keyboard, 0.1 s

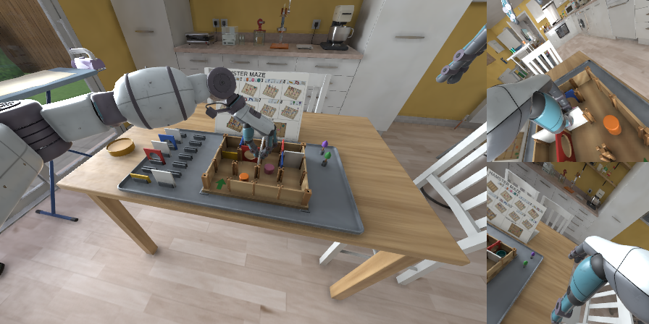R 449 109 345, 0 100 0, 21 0 98, 119, tips 21 -14 152, 30 130 154, 6 130 155. L 57 373 460, 8 100 -3, -98 8 18, 0, tips 21 -49 152, 30 -69 154, 5 -70 153. Base. Head 12 42. Camera 476, 0 67 74, 100 0 0

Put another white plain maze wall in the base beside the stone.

L> d1 f3 thumb 0 6 2 index 0 -5 2 middle 0 -2 1
